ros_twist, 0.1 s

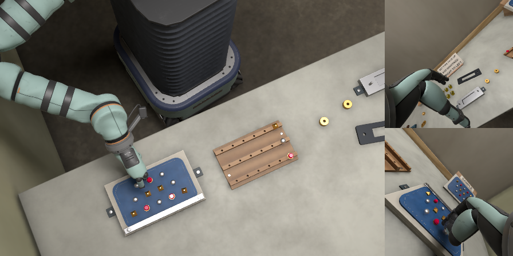R 482 -378 50, 24 -4 -97, 96 -13 24, 0, tips 18 37 67, 15 38 104, 5 37 63. L 493 265 296, 0 0 -100, -100 0 0, 81, tips 13 10 103, 18 -89 104, 3 -90 105. Base. Camera 702 -375 1265, -21 13 -97, 54 84 0

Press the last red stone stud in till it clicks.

right_twist: {linear: {x: 0.003, y: 0.008, z: -0.014}, angular: {x: 0.00, y: 0.00, z: 0.00}}
right_gripper: {position: 0.000}
right_thumb: {thumb_x: 0.000, thumb_y: 0.000, thumb_z: 0.000}
right_index: {index_x: 0.003, index_y: 0.012, index_z: 0.006}
right_middle: {middle_x: 0.000, middle_y: 0.000, middle_z: 0.000}
left_twist: {linear: {x: 0.000, y: 0.000, z: 0.000}, angular: {x: 0.00, y: 0.00, z: 0.00}}
left_gripper: {position: 0.081}
left_thumb: {thumb_x: 0.000, thumb_y: 0.000, thumb_z: 0.000}
left_index: {index_x: 0.000, index_y: 0.000, index_z: 0.000}
left_middle: {middle_x: 0.000, middle_y: 0.000, middle_z: 0.000}
cmd_vel: {linear: {x: 0.000, y: 0.000}, angular: {z: 0.00}}
